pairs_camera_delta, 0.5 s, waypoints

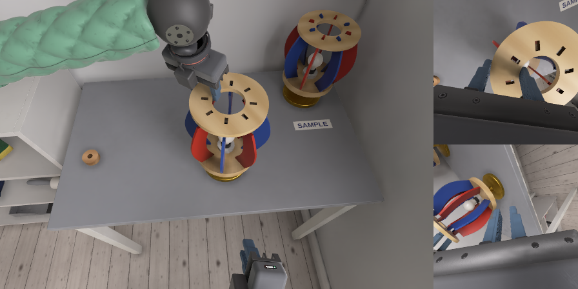R 59 204 471, -8 -26 96, -18 96 24, 15. L -27 -120 538, 12 31 94, 86 44 -26, 50. Base. Camera 697, 0 -51 -86

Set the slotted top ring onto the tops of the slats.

R: position x=+0 y=+0 z=+0 | L: position x=+0 y=+6 z=+11 rotation rx=+0.1 ry=-0.1 rz=+0.1 grip=-10 | base forward=+0 left=+0 turn_left=+0.0
